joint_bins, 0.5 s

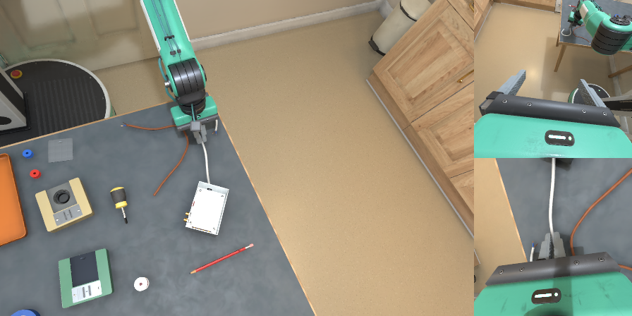R joints 88 -18 106 101 -77 -56 1, 547 -559 24, 14 -30 -94, -99 -5 -13, 5. L joints 65 7 -11 90 -105 115 -29, 634 74 373, 5 -74 -67, -100 -5 -2, 110. Torso joints 565. Camera 393 -895 768, 29 31 -91, 93 -32 18

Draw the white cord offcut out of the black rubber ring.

129 109 134 137 130 134 133 0 128 128 128 128 128 128 128 255 128
